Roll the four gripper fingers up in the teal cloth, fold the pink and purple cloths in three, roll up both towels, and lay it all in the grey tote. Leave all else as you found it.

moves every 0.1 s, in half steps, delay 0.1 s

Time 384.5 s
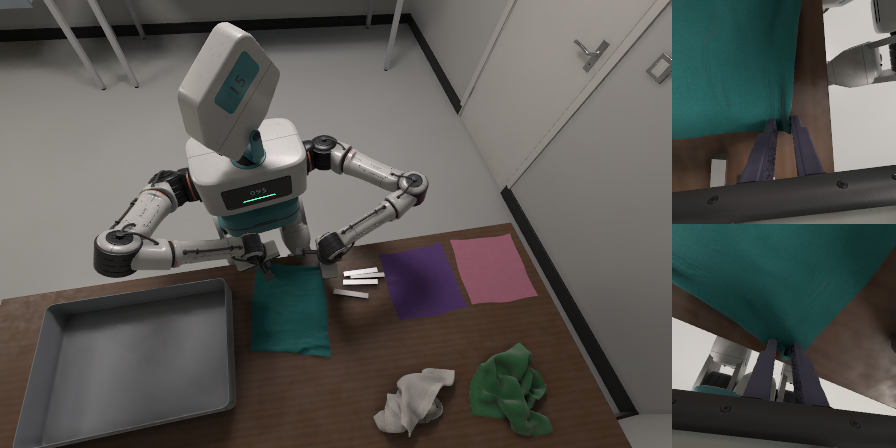C560 R454772361499598521410509457027e393670322 L503772360492598516480483596020e568698395

R501462496495494495508 L502466500493500504524
R501448496492490492500 L502454500490500506500
R501444496490486491500e468468521 L502450500490498506506
R501452494492486492500e475474518 L504458499491498504500
R502462492493486494500 L506468500493500502506
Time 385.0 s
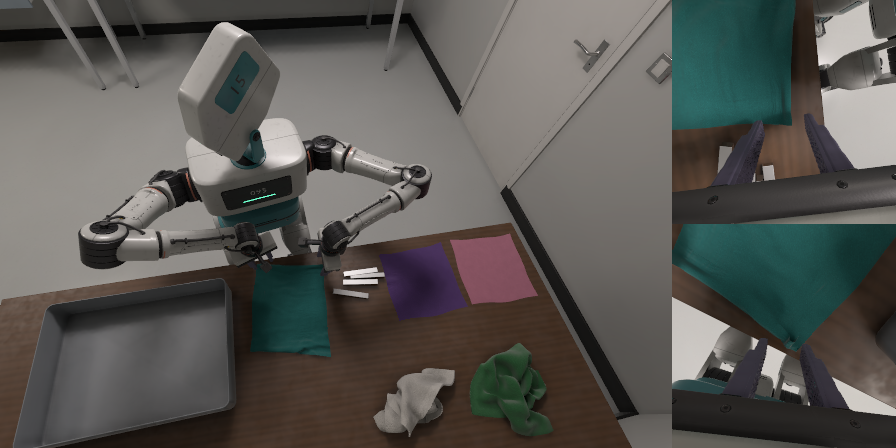C560 R454760360504599515415512448046e385663326 L504762360487599508479490597056e572694402

R503468488495484497500 L507472496496500501500
R502470484495482497500 L507474496498500501506
R504468483495482495500 L510474494495500503500
R505470481495482497500 L510474492495500503505
R506472475493480496500 L512476493498500501500
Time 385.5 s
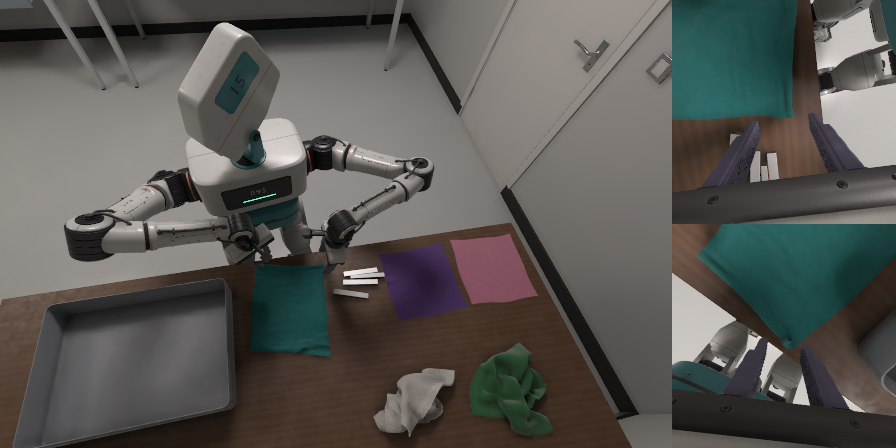C560 R454751356507599510425512435046e381662327 L506754359485599503480494598073e573692406

R507472471493478496500 L513476491498500501505e501488511
R505472470495478497500 L513478489496500501500e501490511
R506474468495478497500 L514478487496500501504e502494509
R509478465495476497500 L516480485e504496509
R510480461494474499500 L516482485498500501503e500494506
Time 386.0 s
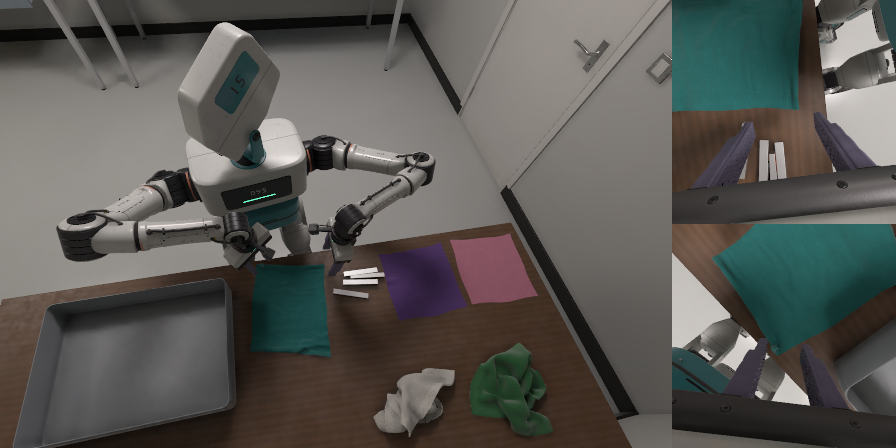C560 R456743348509599506441511420046e378664327 L510747356484599500480497598082e574690409

R509480457494474499500 L518484484
R509482455493474496500 L519486482498500500503
R510484453493472496500e499506496 L519488480498500501500
R510486451494470499500e503506495 L520488478498500501500
R511490449494468499500e508512492 L522490479498500500500
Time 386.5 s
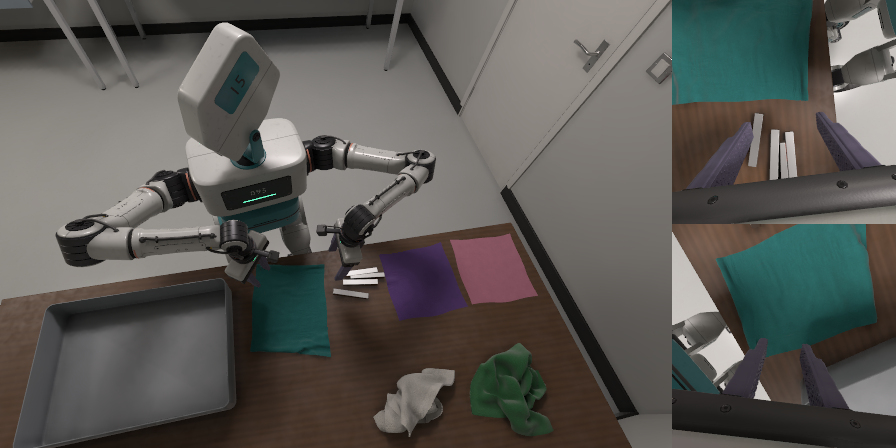C560 R459738336510599503464507407046e378666325 L515743351483598498480499598088e574690410

R512494445494468499500e509516490 L522494477498500500500
R514494444494468499500e511516490 L525496475
R514496446496468499500e513516491 L524498477
R509498465496480499500e508510494 L514498485
L505500495
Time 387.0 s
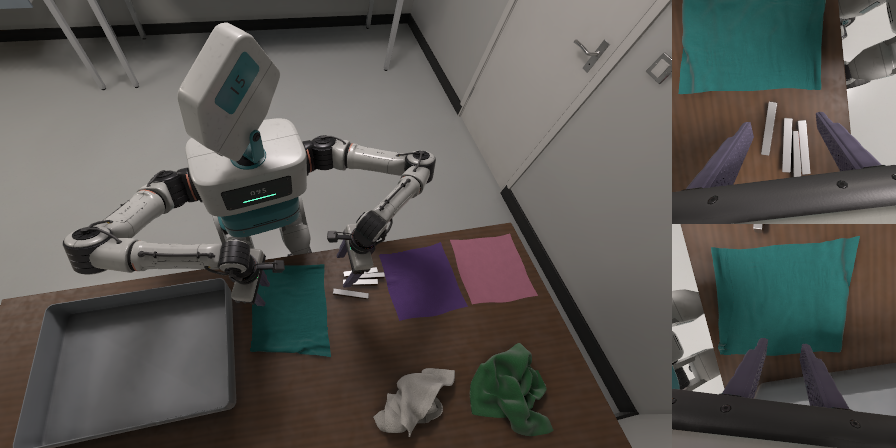C560 R462737321510599503493504400046e380670323 L521742345483598497480500598088e573690408

hold
R500500502500500500500
hold
hold
R500522525501496502491 L466514498502500499478
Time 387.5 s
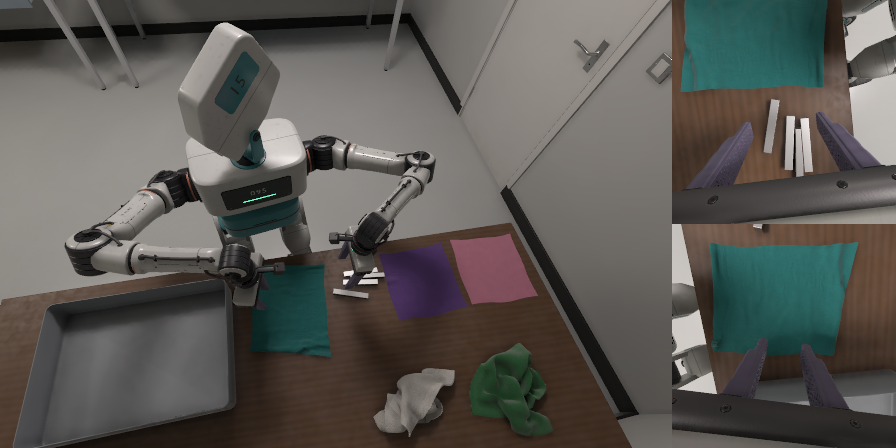C560 R462737321510599502494503400046e380670322 L521742345483598497480500598088e573690409

R500546548503494505482 L433528495505502497460
R499556551505492505500 L425536495507504496460
R498552547505492505482 L435538498507502496460
R499552543505492505500e520510493 L447540499505504495500
R501552537505494505492 L457540499505504495460
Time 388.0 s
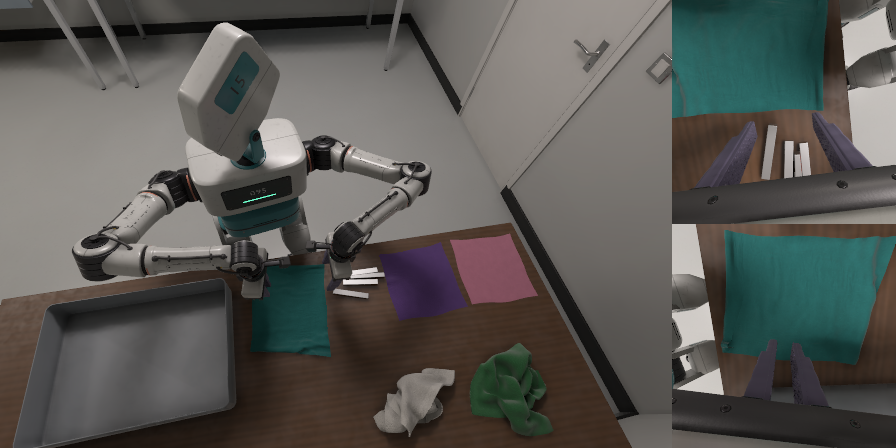C560 R462749332506600506500506400019e385674320 L505750344487599503482495598056e567690394

R502552533505494505500 L467546500508504494468e475504461
R503554530507492506495 L475550500508506494474
R502554525507494506500 L481552501508508492500
R502554523507494506495 L485554502508508492495
R502546517505496503500 L489548501506508493500
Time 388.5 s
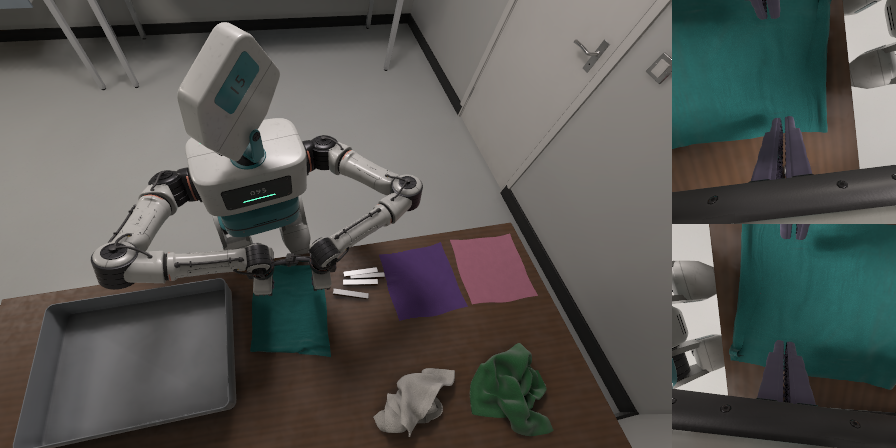C560 R463764341499599512506512401000e392680318 L498764344494599511487488598000e559694383

R501538511503498503500e516514496 L494540500503506497500
R501530504 L498530501502506499500
R501524502 L498522501500506500500
R500516500500502500500 L498516500500504500500
R500510500 L500512500500504500500
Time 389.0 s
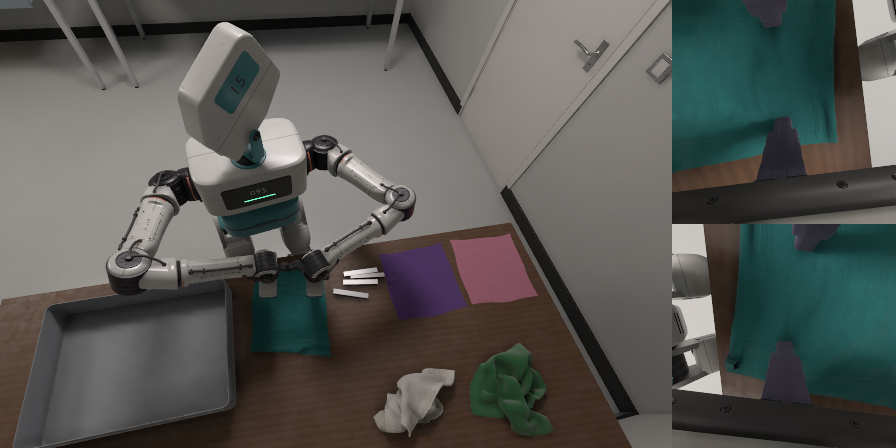C560 R463773343497599514507514401000e395684317 L496773344497599514492486599000e557697380

R500504500500502500500
hold
R500502502 L501502502
L501502504
R498500508500498500500 L498502510500498500500
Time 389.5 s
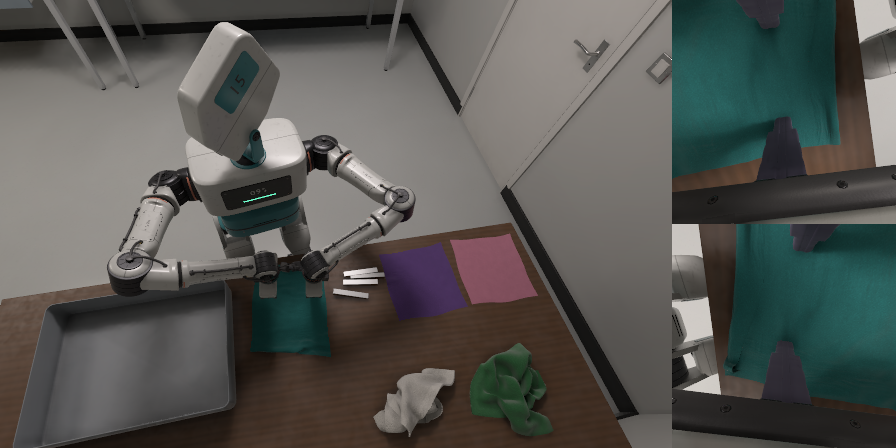C560 R463774343497599514506514401000e395684316 L496774345498599514494486599000e557698380

R497500512 L497502514500496500500
R496502516500496498500 L497502520
R496502517 L496502526500496500500e504492507
R495500521500496500500 L495502530502494500500
R496500526500494500500 L494502533502494500500
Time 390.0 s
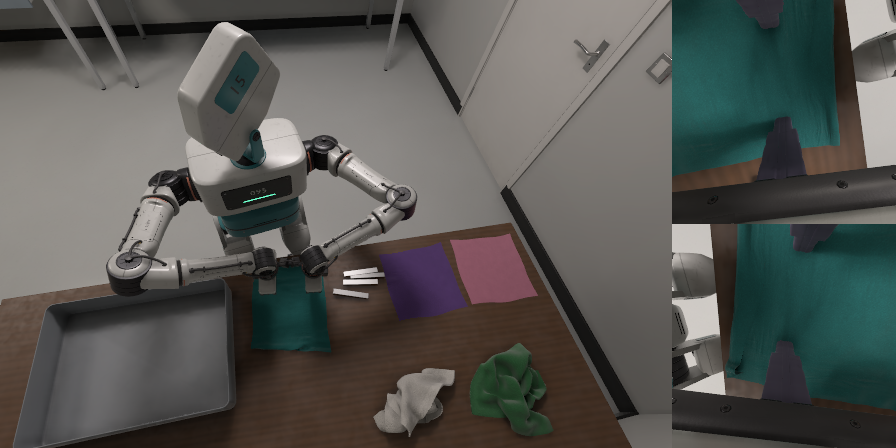C560 R462774347498599514509514401000e395684317 L495774349497599513491487599000e559697382

R495500530500494500500 L493502537500494500500
R492500531500494500500e508494502 L492502541500494498500
R492500533500492498500e507490504 L492502548502494499500
R493502537502492499500 L491502551502492500500
R492500541502492500500 L489502553502490500500
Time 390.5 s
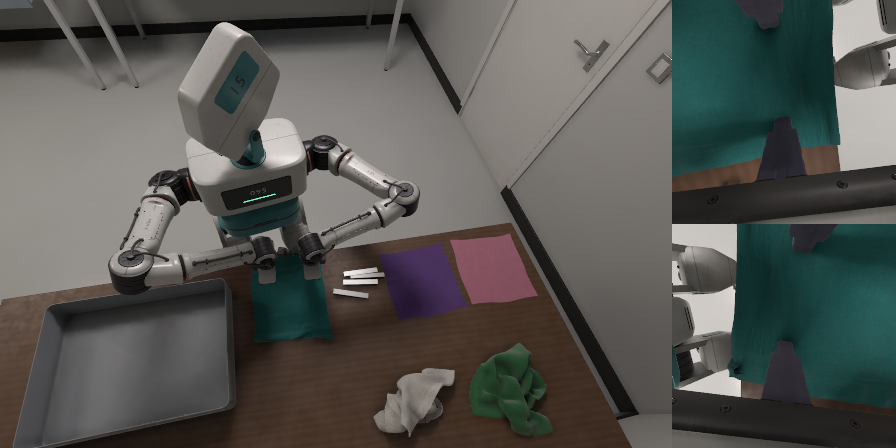C560 R460774355498599513515513402000e397682317 L493774360497599513485487598000e562696385

R490500541500492500500 L489502553502492499500
R494500525 L493502535502494499500
hold
hold
hold
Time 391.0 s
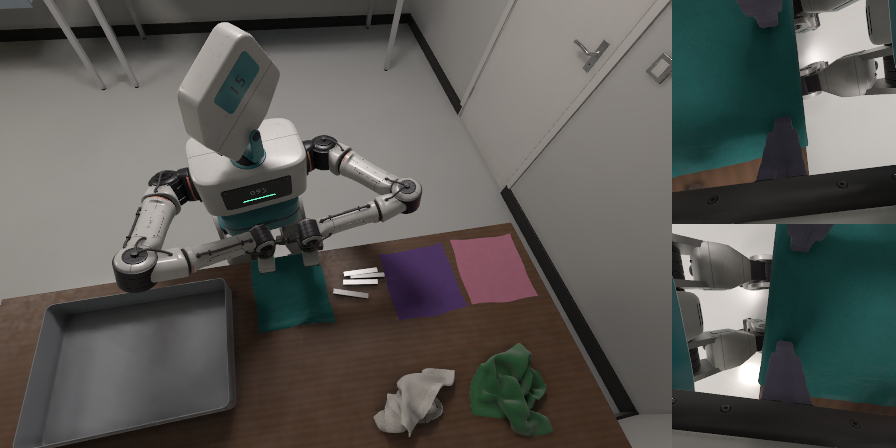C560 R459774362497599513519513403000e399682318 L491774369497599513479487597000e562696386

hold
hold
hold
hold
hold
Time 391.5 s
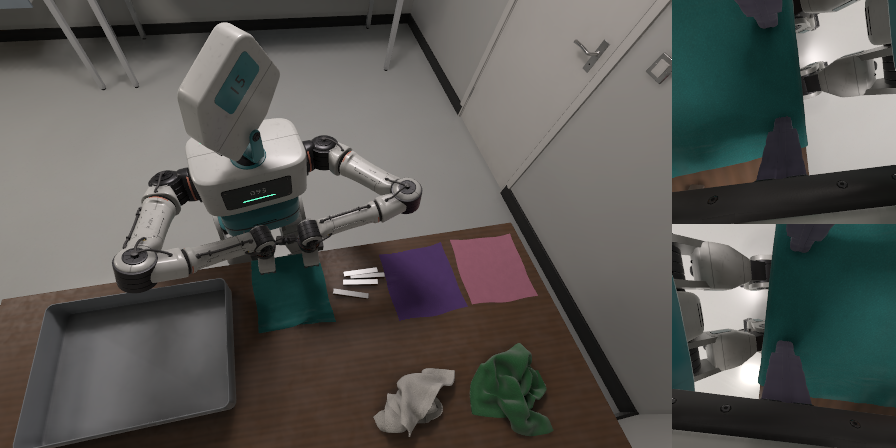C560 R459774362497599513519514403000e399682318 L491774369497599514479486597000e562696386

hold
hold
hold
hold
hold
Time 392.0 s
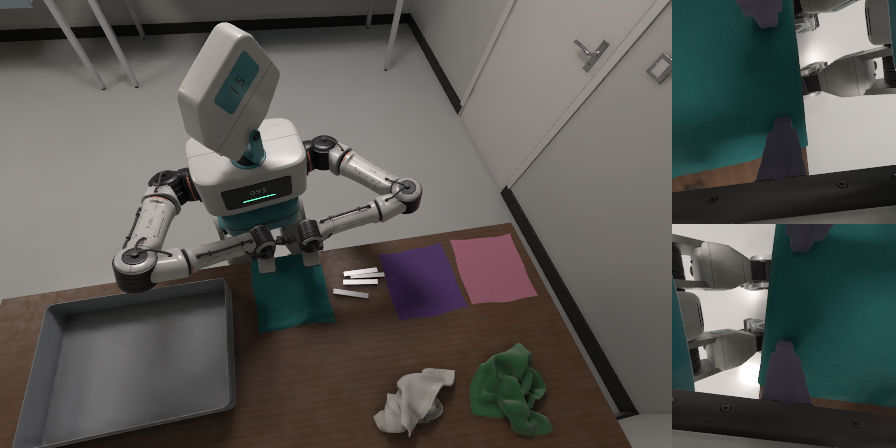C560 R459774362497599513519514403000e399682318 L491774369497599514479486597000e562696386

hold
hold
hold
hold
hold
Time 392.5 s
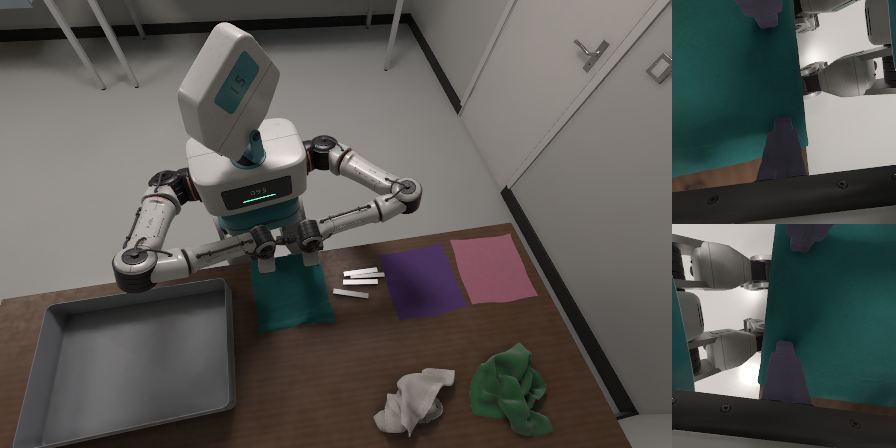C560 R459774362497599513519514403000e399682318 L491774369497599514479486597000e562696386

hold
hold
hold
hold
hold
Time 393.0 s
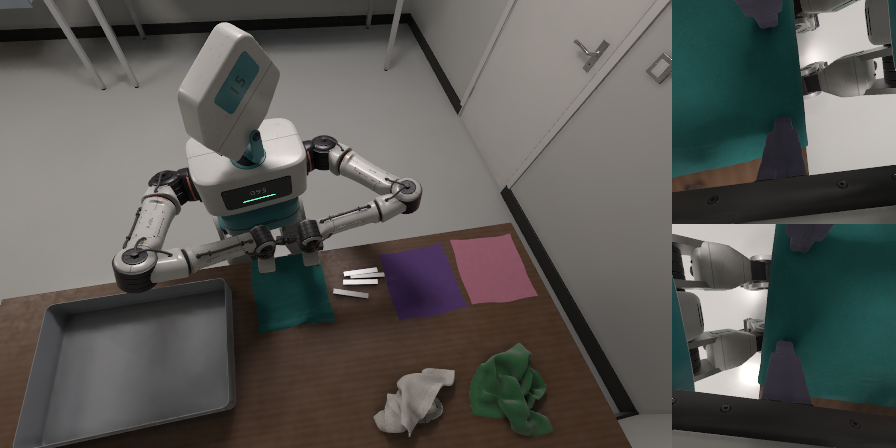C560 R459774362497599513519514403000e399682318 L491774369497599514479486597000e562696386

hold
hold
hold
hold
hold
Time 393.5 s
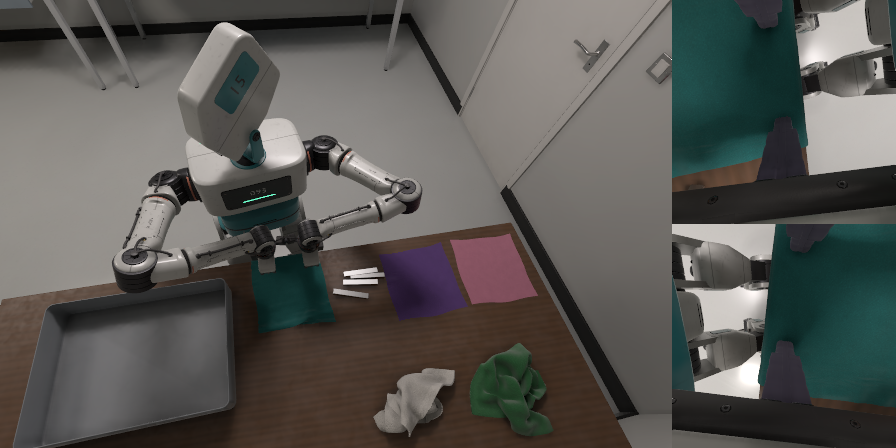C560 R459774362497599513519514403000e399682318 L491774369497599514479486597000e562696386

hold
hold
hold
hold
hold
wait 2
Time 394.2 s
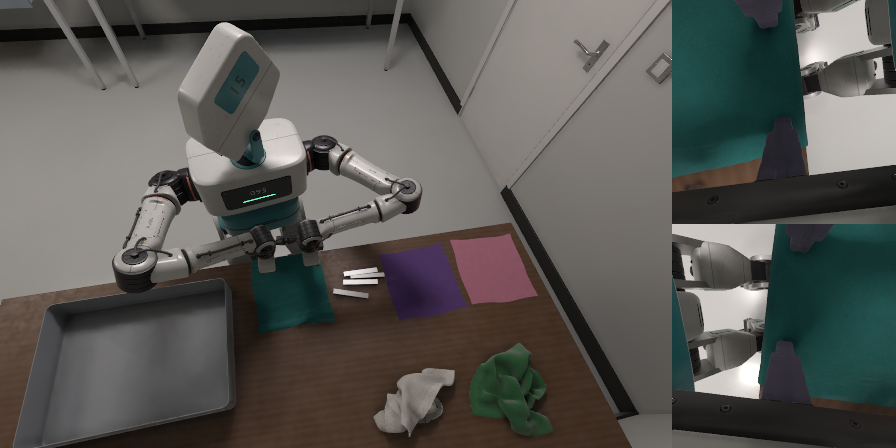C560 R459774362497599513519514403000e399682318 L491774369497599514479486597000e562696386

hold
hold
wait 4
R502500490 L502502492
R505502481 L504502483
R503502478 L505502479
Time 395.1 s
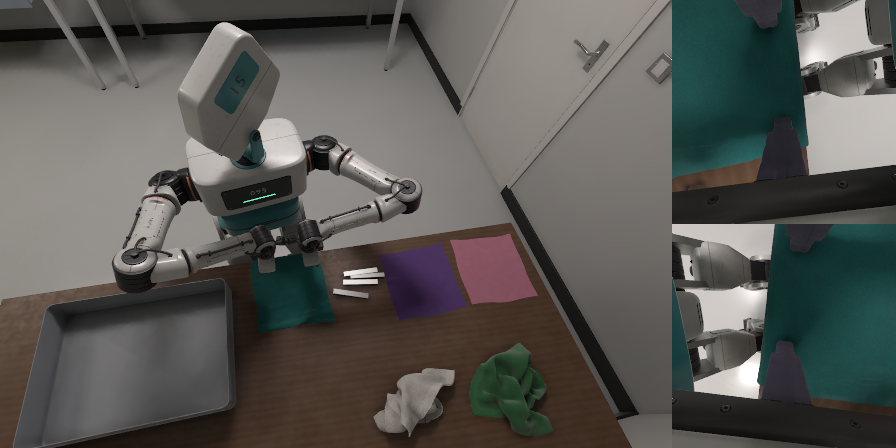C560 R459774361497599513519514403000e398682317 L492774368497599514480486597000e562696386

R503500478500498500500 L504502476
R503500478 L504502476
R505502479 L506502477
R505502479 L506502477
R504500476 L504502476
